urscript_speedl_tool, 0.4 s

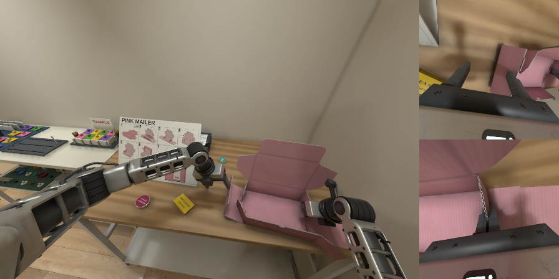R 385 544 292, 5 88 47, 99 0 -12, 2. L 31 489 368, 34 93 12, 92 -31 -24, 80. Base. Camera 572, 0 57 82, 100 0 0

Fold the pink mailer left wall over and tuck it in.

speedl(in_tool([0.000, 0.000, 0.001, 0.00, -0.01, 0.00]), a=5) # right
rq_move(255) # right
speedl(in_tool([-0.009, 0.125, 0.020, -0.42, 0.18, -0.11]), a=5) # left
rq_move(69) # left
set_base([0.000, 0.000, 0.000])
